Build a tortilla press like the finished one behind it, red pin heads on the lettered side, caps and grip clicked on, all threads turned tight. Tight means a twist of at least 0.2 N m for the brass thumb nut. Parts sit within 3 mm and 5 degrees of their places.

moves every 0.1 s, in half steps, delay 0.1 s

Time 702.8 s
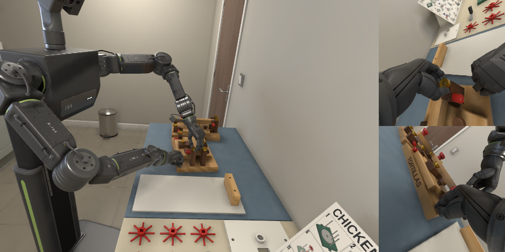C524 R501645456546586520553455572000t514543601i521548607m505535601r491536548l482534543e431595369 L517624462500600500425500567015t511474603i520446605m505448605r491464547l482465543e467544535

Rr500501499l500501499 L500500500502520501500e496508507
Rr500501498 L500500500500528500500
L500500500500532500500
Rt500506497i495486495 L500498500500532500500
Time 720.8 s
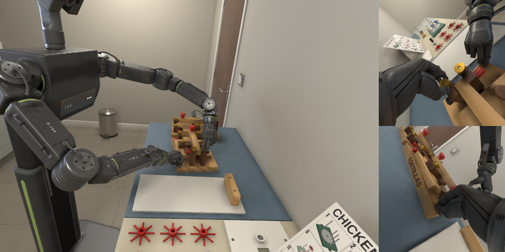C524 R501645456546586521552455572000t515544601i521550608m505535602r492536547l482535543e431595370 L530623464500600500500500600014t513475603i522449605m505447605r492464547l482465542e471561523

Rt499505498i496485495m500499500 Lt500457472m499522488
Rt500509496i495483494m500498499l500501500
Rr500501499l500501499
Rr500501498 Lm500523485
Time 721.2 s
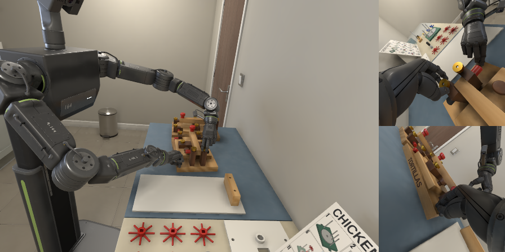C524 R501645456546586521552455572000t515545601i520550608m505535601r492535549l482535544e431595370 L529623464500600500507500600014t511475603i522449605m503447605r492464547l482465542e472562521

Rt500507497l500500499
Rl500500499 Lt502458474m500523486
Lt498477491i496513495m501512495
Lt500499500i500500501m499500500
Lt500500499i500499500m499499500
R505530494 Lt500501499i500499499m499498500
L503502500502502501500t499501499i500499499m500498500
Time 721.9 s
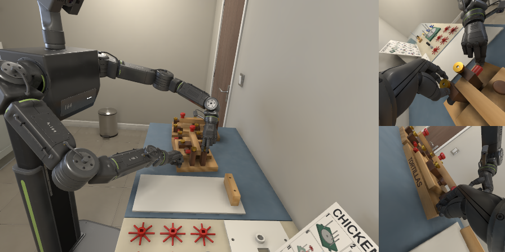C524 R501645456546586520552455572000t514545601i519550608m505534601r492536547l482535543e431595370 L530623464500600500507500600018t512477604i522447606m503446605r492464547l482465542e472562521

Lt499502500i500497500m500497500
Lt500507501i499490500m501491500r500501501l500500502
L503502500500500500500t501509501i498490500r500502505l500501503
Lt501505501m502495500r500501504l501502505
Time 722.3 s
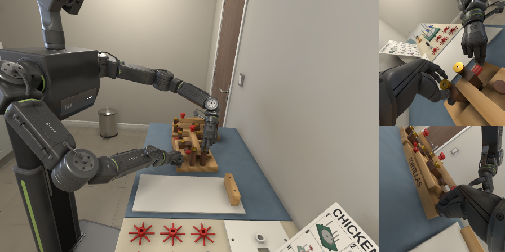C524 R501645456546586521552455572000t514545601i519551608m505535601r492536547l482535543e431596370 L530623464500600500508500600026t511481604i522443606m503442605r492464547l482465542e472562520

Li499498500r500501503l501503504
Lr500502503l500501504
Ll500500503
R507524495 L502498501r500500502
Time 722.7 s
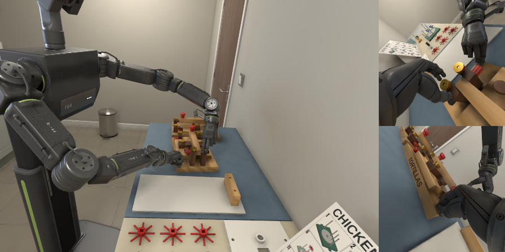C524 R501645456546586521552455572000t514545601i519551608m505535601r492536547l482535543e431596370 L530623464500600500508500600037t512486605i520436606m505437605r492466552l482467548e472562520

R505506497 L502480504500498500500r500500501
R505484497 L502460510500492500500r500500501
R505448497 L503446528500478500500r500500501
R503410497i498483494 L499444546500462500500e480458569
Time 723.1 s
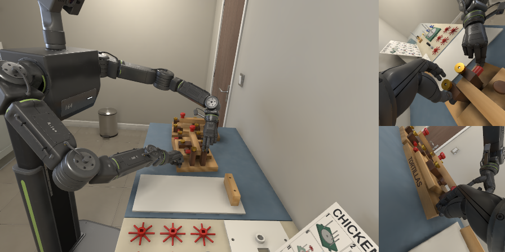C524 R501645456546587519553456573000t514545601i519549607m505534601r492536547l482535543e432595369 L530621465500600500507500600037t512486605i520436606m505437605r492467554l482467550e472560522

R496372499 L495452566500446500500
R494354501e547400468 L492466579500436500500r500499501
R501346508499498504500e554384482 L494482586497430500500
R516354521498496509500t501507496i497487495e558372501 L498496584497430500500
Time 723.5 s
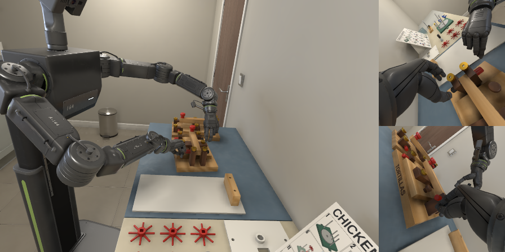C524 R502627455546587518553457573000t514544601i520546607m504534601r492536547l482535543e438584364 L531613474500600501481499598037t512486605i520436606m505437605r492467555l482467550e467553535

R545386552497492523500t500503498i498489496m500502502r499501499l500500499 L500506582500432500500
R568422581496488533500t499494501i500494498m500506504r499501498 L499514577500436500500
R585460598496488540500r500499500l500500501e566378647 L498528566500446500500
R591482600497490539500r500499502l501499502e540444662 L498542556500454500500
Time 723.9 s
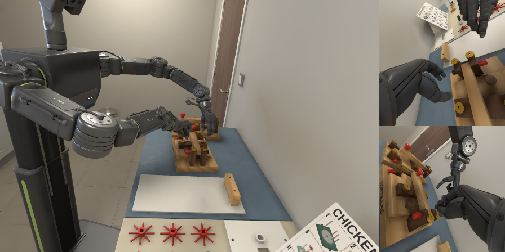C524 R508608462535592518555464576000t514542601i521545606m504534601r491537547l482535542e449562370 L531613488500600500445500583037t512486605i520436606m505437605r492466555l482467550e459550547

R574520584499492530500i498496499r500499503l501499503e513528648 L497554542500466500500
R544566557502494520500t498497501r500499503e495580617 L496564527500476500500
R518596528501496511500 L496558512500486500500
R504602508i499496499 L497546503
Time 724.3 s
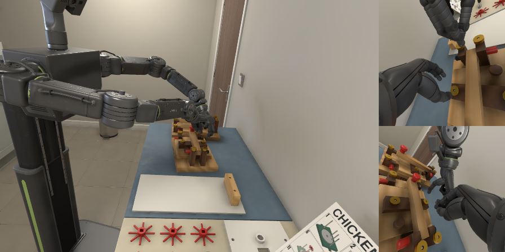C524 R521609477516597518556476579000t514540601i521545606m504535602r491535549l482534545e454559393 L531621496500600499427500569037t512486605i520436606m505437605r492466555l482467550e457551550

R498582499l500500501 L497526500
R494558498
R494534498 L496504499
hold
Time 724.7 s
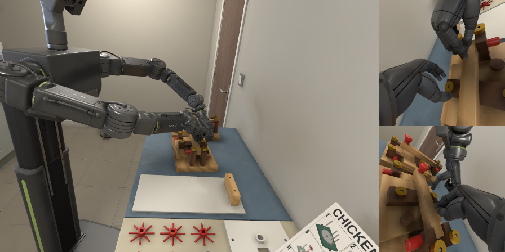C524 R522624478514597518556477580000t514540602i522544606m504535602r492535550l482534546e451569400 L531627497499600499425500567037t512486605i520436606m505437605r492466555l482467550e457553549

hold
Rt498497500
Ri499497499
hold
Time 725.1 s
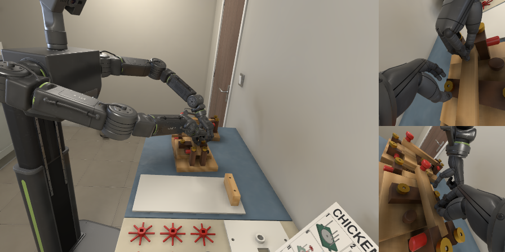C524 R521626478514597518556477580000t514540601i522544606m504535602r492535550l482534546e451570401 L531628497500600500425500567037t512486605i520436606m505437605r492466555l482467550e457553549

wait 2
L494496498
R494498498 L493494496
L493494496
Rt498497501
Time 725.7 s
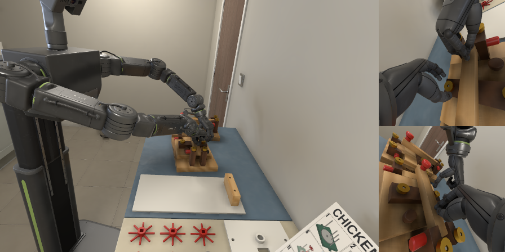C524 R521626478514597518556477580000t514539601i521543606m504535602r492535550l482534546e451570401 L531628497500600500425500567037t512486605i520436606m505437605r492466555l482467550e457553550

hold
hold
R491496498503500500500
R488494498506500499500i500499500
R488492498507500498500
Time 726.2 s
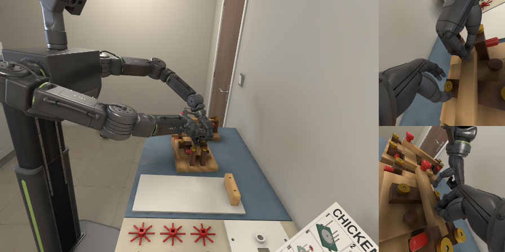C524 R521626478514597518556477579000t514539601i521543606m504535602r492535550l482534546e451570401 L531627497500600499425500567037t512486605i520436606m505437605r492466555l482467550e457553550

R490492500t497497501
R492494501504500498500
hold
Ri499498499
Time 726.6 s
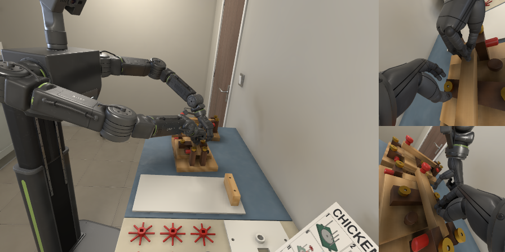C524 R520625478515597521556474579000t514539601i522544606m504535602r492535550l482534546e451571398 L531627497500600500425500567037t512486605i520436606m505437605r492466555l482467550e457553550

hold
hold
R495498496
R495502496
R495506496
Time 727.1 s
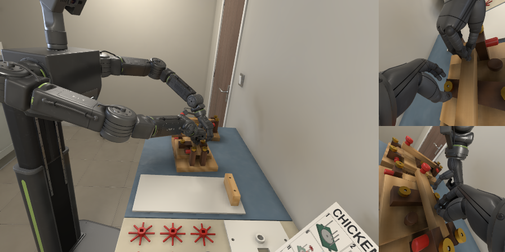C524 R520625478515596522556474579000t514539601i522543606m504535602r492535550l482534546e451571398 L531627497500600500425500567037t512486605i520436606m505437605r492466555l482467550e457553550

R496512499i499498500
R496514499t498497501
R496516499
R496520499
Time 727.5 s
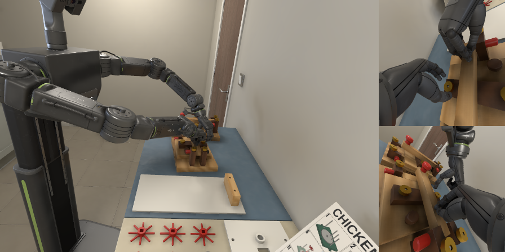C524 R520626478515596522556473578000t514539601i521543606m504535602r492535550l482534546e450572399 L531627497500600500425500567037t512486605i520436606m505437605r492466555l482467550e457553550

R496524499t498497500
R496526499 L500500500
R496528499
hold
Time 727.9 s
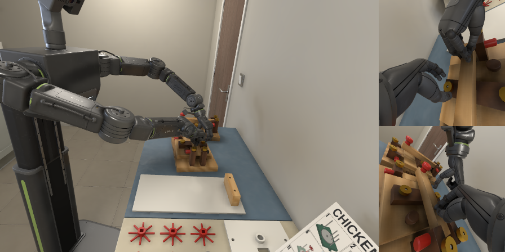C524 R520626478516596523556472578000t514538600i521543606m504535602r492535550l482534546e450573399 L530627497500600500425500567037t512486605i520436606m505437605r492466555l482467550e457553549

hold
hold
L503512503
R496530499 L505524504501500498500
Rm499505503 L505530504
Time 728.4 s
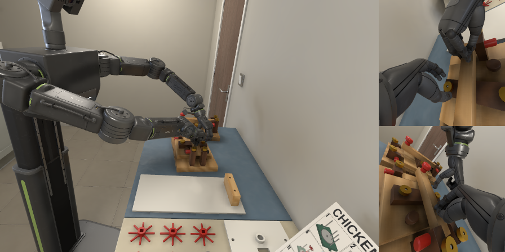C524 R520626478516596523556472578000t514538600i521543606m504535602r492535550l482534546e450573399 L530627497500600500425500567037t512486605i520436606m505437605r492466555l482467550e457553549

L503526503
L503516500
Rm500505503
hold
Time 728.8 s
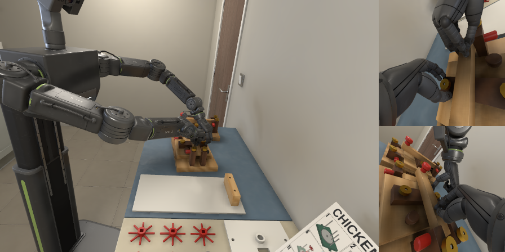C524 R520626478516596524556472578000t514538600i521543606m504535602r492535550l482534546e450573399 L531631497500600500425500567037t512486605i520436606m505437605r492466555l482467550e458555548

Ri499498499
L502502501
hold
Lt501495500i499506500m500505500
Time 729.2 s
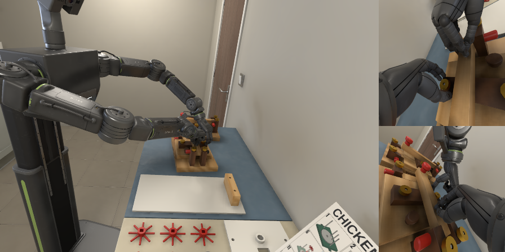C524 R520626478516596524556472578000t514538600i521543606m504536602r492535550l482534546e450573399 L531632497501600500425500567037t512486605i520436606m505437605r492466555l482467550e458555548

Ri499497499
Lt500495500i500506500m500505500
Lt500495500i500506500m500505500
Ri499497499 Lt500496500i500506500m500505500
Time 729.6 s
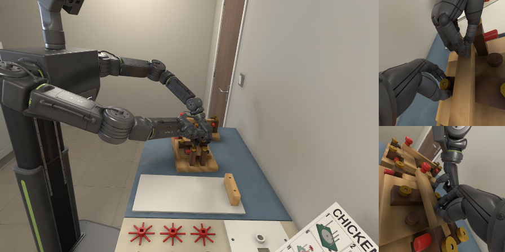C524 R520626478516596524556471578000t514538600i521543606m504536602r492535550l482534546e450573399 L531632497501600500425500567027t513481605i520442606m505441605r492466555l482467550e458555548

Lt500495500i500506500m500505500
Lt500498500i500501499m500505500
Lt501490498i499507498m500505498
Ri499496499 Lt503471488i497517494m500513493r500500498l500500498
Lt505462481i497522491m499518490
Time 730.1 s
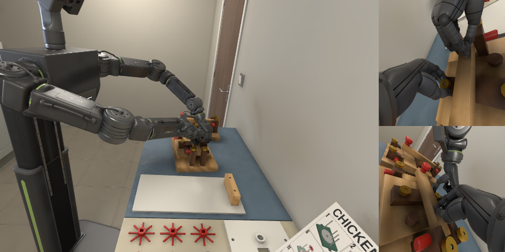C524 R520626478516596524556471578000t514538600i521543606m504536602r492535550l482534546e450573399 L531632497501600500425500567018t513477605i520446606m505447606r492466555l482467550e458555548

Ri498496499 Lt505464481m499517491r500500497l501500498
Lt506464481i494522490m500518491l501500498
Lt507461477i490518492m501521489r500500498
Rt499504499i498494498m499502502 Lt507466481i491517492m501519490r500500498l500500498
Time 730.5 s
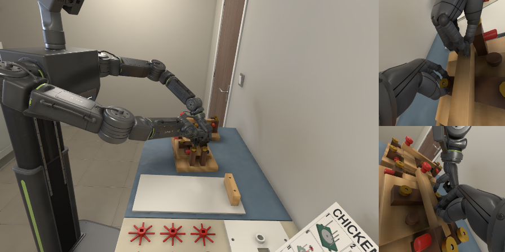C524 R520626478516596523556472578000t514537600i521543606m504536602r492535550l482534546e450573399 L530632497500600500426500567013t511474604i524450605m502448605r492466552l483467547e458555548

Rt500511496i497491496m499499500r500500499l500500499 Lt508462478i494522490m503520489r500500498l500500498
Rt501512496i497490496m500498499r500501498l500500498 Lt506459473i496528486m502522487r499500498
R497532497m500499500 Lt502457471i497531485m502522487r499500498l500500498
R497532497r500501498l500501498 Lt501457470i495531484r500500498l500499498
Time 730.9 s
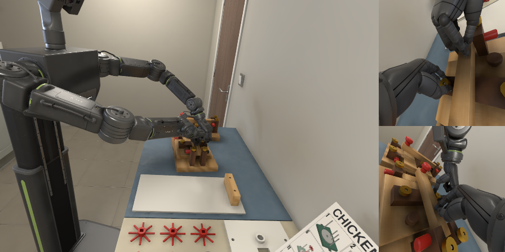C524 R520626478516596524556472578000t513541600i521542606m503535602r492535549l482534545e450573399 L531632497501600500425500567013t519474604i521446606m503450604r492466550l482467545e458555548

Lt500456469r500499498
Rt501509497
Rt500502500i498495498m501502501r500501498l500501498
Rt500496502i499498499m502504503r500501499l500500499 L500500497502510501500
Rt499496501r500500501l501499501 L500500497502520501500
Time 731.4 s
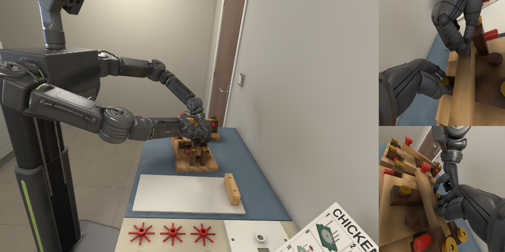C524 R520626478516596524556472578000t513541601i521542606m504536602r492536547l481535543e450573400 L531632497501600500425501567013t519474604i522447606m503450604r492466548l482466543e458555548

Rm501503502r500499503l501499503 L501500498500530500500t499456469m500522486r500499499l500499500
Rt499503499i498494498m500501501l501499503 L501500498500534500500
R496530499t500510496i497491497m500498499l500500501 L501500498500534500500
Rt500511495i497490496r500500499l500500499 L500500497500534500500
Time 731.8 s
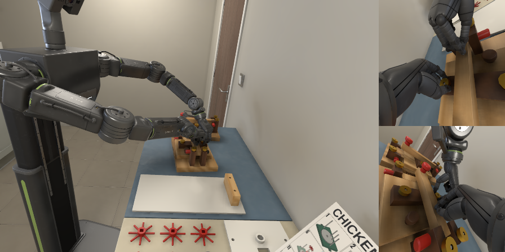C524 R520626478516596524556472578000t514540602i521543606m505536602r492536549l482534545e450573399 L531632497501600500435500576013t517474604i522447606m504449605r492465547l482465543e458558548

L500500497500534500500
Rt500511496i496491496r500500498l500501498 L500500497500534500500
L500500497500534500500
Rr500501499 L500500497502534501500t500456469r500499500
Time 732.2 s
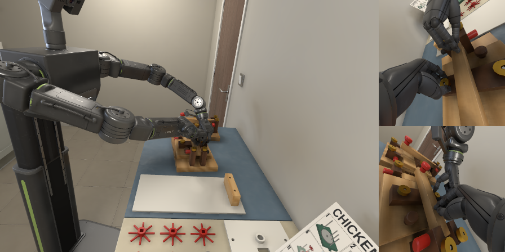C524 R521626478516596524556472578000t514541601i522541605m505536602r492536548l482535544e450573400 L531632497501600500450500587014t517474604i522447606m504449605r492465547l482465543e458561546

Rt500510495 L501500498502534501500e517508476
L501500498502534501500
L501500498500534500500
L500500497500534500500
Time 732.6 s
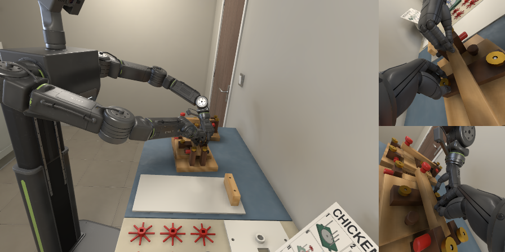C524 R520626478516596524556472578000t515542602i522542606m505535601r492536547l481535543e450573399 L531632497501600500468500595014t516474604i522447606m504449605r492464547l482465543e461563543

L498500499500534500500
L500500497502534501500t499456469
L498500499502528501500
L498500499502522501500
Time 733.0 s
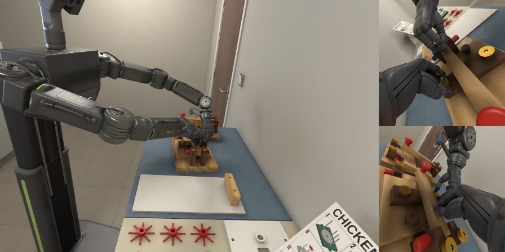C524 R520626478516596524556472578000t515542602i522542606m505535601r492536547l481535543e450573399 L531632497501600500486500599014t516474604i522447606m504449605r492464547l482465543e463564538

Rt500507497i496492497m500500501r499500499l500500499 L498500499500516500500
Rt498497501i498497499m500504503r499501498l500501499 L498500499500514500500
Rt498496500i499498499m500505503r500499500l501500501 L500500500500500500500
Rt498496500r500499502l501499502
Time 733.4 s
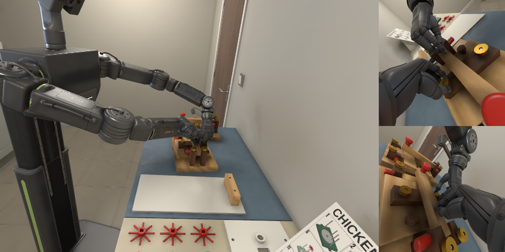C524 R520626478516596524556472578000t514541602i521543606m505535601r491537546l481536542e450573399 L531632497501600500496501600014t516474604i522447606m504449605r492464547l482465543e465565535

Rr500498503l501498503 Lt498455469m499522486
Rt498497501i499498500r500499503
Rt498497501l500499502
hold
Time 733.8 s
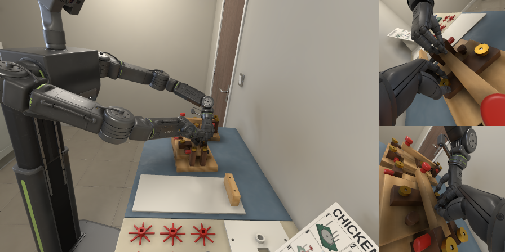C524 R520626478516596524556472578000t514539601i521543606m504536602r491535549l482534545e450573399 L531632497501600499494501600014t515474604i522447606m504449605r492464547l482465543e464565536

Rt498502499i499496499m500502501r500500501 L500500500502504501500
Rt499508497i498493498m500499500 L498500499502508501500
Rt500511495i497491496m500498499r500501498l501501499 L498500499502512501500
Rl501501498 L498500499502514501500
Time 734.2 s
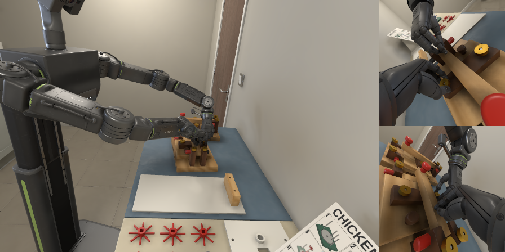C524 R520626478516596524556472578000t514540601i521542606m504536602r492535551l482533546e450573399 L531632497500600500495500600014t515474604i522447606m504448605r492464547l482465543e465565536

L498500499502512501500
Rt500509496r500501498l500501498
Rt500510497i495492497
hold
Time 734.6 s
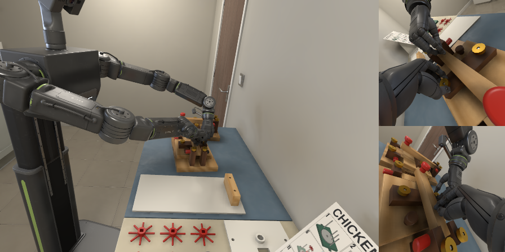C524 R521626478516596524556471578000t514542601i522542605m505535601r492536548l482535544e450573399 L531632497500600500501500600014t514474604i522447606m504448605r492464547l482465543e465565534

hold
Rt500504498i498493497m500502502r500500499l500500499
Rt501505498i498492497m500502502l499500500 Lt498467483i495521491m500517491
Rt501506497m500501501r500499500l500500501 Lt498492498i499505499m500504499
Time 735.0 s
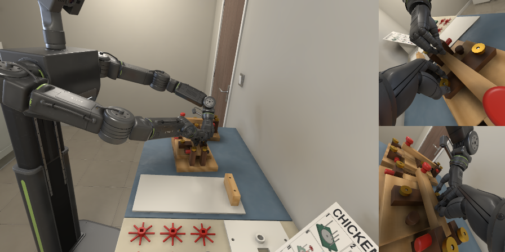C524 R520626478516596524556472578000t513543602i520542606m504534601r492536547l482535543e450573399 L531632497500600500501500600014t514474604i522447606m504448605r492464547l482465543e466566533

Rt501508497r500500501 Lt500501500i500499500m500499500
Rt501507497 Lt500501500i500499500m501498500
Rt501506497 L500502500500502500500t499501500i500498500m501498500
Rt501504498i497493498m500502502 L500502500t499501500i500498500m501498500
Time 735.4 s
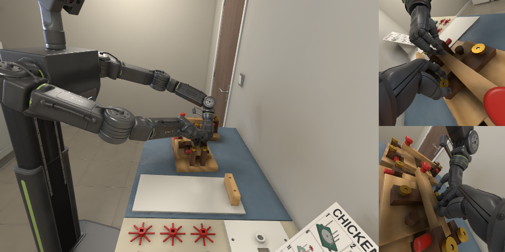C524 R520626478516596524556472578000t513543602i521542605m504534601r492536547l481535543e450573399 L531632497500600500502500600019t515477604i522446606m503446605r492464547l482465543e466565533

Rt501505497m500502501 Lt499505499i499494499m501494499r500500501l500500501
Rt501507497i497492497m500501501 Lt498510499i499491499m501488499r500500503l500500503
Rt501509496i496490496m500500501 Lt498507500r500502505l500501503
Li499496500m501496500r500501503l501503503
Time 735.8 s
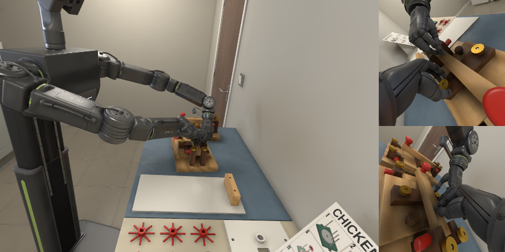C524 R520626478516596524556472578000t513543601i521543606m504534600r492536548l482535543e450573399 L530632497500600500503500600030t514482604i521440605m504439605r492464548l482465544e466566533

Rt501508496i497491496m500501501l500500499 Lt499500500m500502500r500502503l501502503
R497530497t501507497 Lt500499500r500501503l500501503
hold
Rt501508496i496491496m500500501
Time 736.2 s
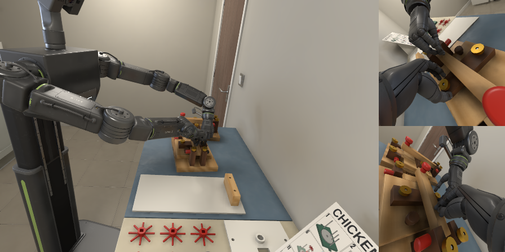C524 R520626478516596524556471578000t513543601i521542606m504534601r492536548l481535543e450573400 L530632497500600500503500600037t513486604i520436605m505436605r492466553l482467548e466566533

Rm501500500 Lr500500501l500500501
Rm501500500r500500499 L504504501
Rt501508496m500501500
Rt501506497i497492497m500502502
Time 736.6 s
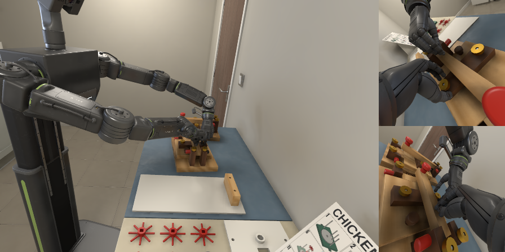C524 R520626479516596524556471578000t513543601i520542606m504533600r492536547l481535543e450573399 L530632497500600500503500600036t513485604i520436605m505437605r492466555l482467550e466566533

Rt501505498
Rt500496501i499497499m500506504r499501498l500501499
Rt499494501i500498499m500507504r500500501l501500501
Rm500507505r500499503l501499502
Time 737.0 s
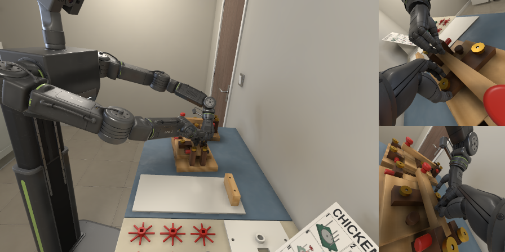C524 R520626478516596524556472578000t513543602i520543606m504533600r492536546l481535542e450573399 L531632497500600500503500600036t513485604i520436605m505437605r492466555l482467550e466566532

Rl501498503
Ri500498500m499507505r500499503 L500490503500498500500
Rl500500502 L501468506500496500500
Rl500500501 L500438516500486500500
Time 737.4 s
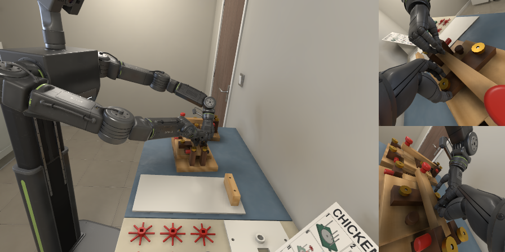C524 R520626478516596524556471578000t513541601i521543606m504533601r492535550l482534545e450573399 L531632497500600500502500600036t513485604i520436605m505437605r492466555l482467550e466566533

Rt498496501 L496410533500468500500
R496530499t499501499i499496499m499505504 L494404552500448500500e449440590
Rt500507496i498493497m499502501r500500499 L490424566499434502500
Rt501509496i497492497r500500498l500501498 L488454575499426502500
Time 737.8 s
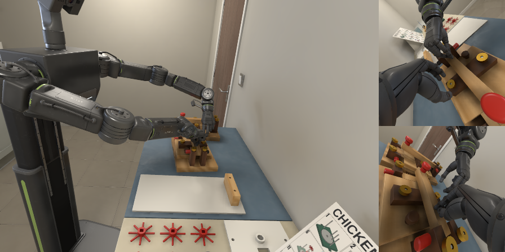C524 R520626478516596524556472578000t513541601i521542606m504532600r492535551l482534546e450573399 L531619501500600501488499599036t513485604i520436605m505437605r492466555l482467550e461559543

L488480578499422502500
Rm500501501r500501498 L488494578500422500500
Ri496492497r500501498l500500499 L488502575498422499500
Rt502506498m501500500 L489518571498428499500
